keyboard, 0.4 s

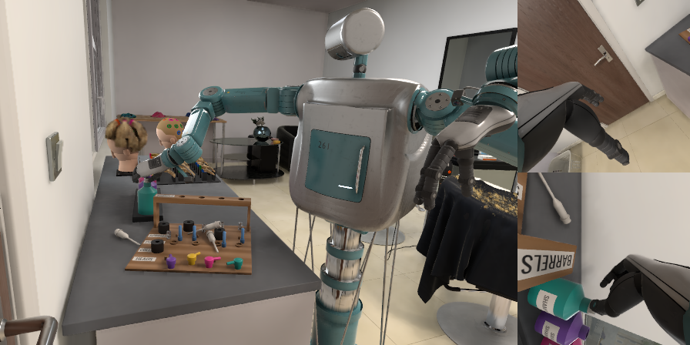R -380 327 1130, -42 61 67, -85 -2 -52, 18, tips 15 24 124, 15 70 125, 7 44 75. L 296 138 494, 0 100 0, 86 0 51, 96, tips 15 12 123, 21 -106 124, 4 -106 125. Base. Camera 476, 1 24 97, 100 -6 0

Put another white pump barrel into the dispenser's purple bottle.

R> a12 f26 s49 k11 q7 l8
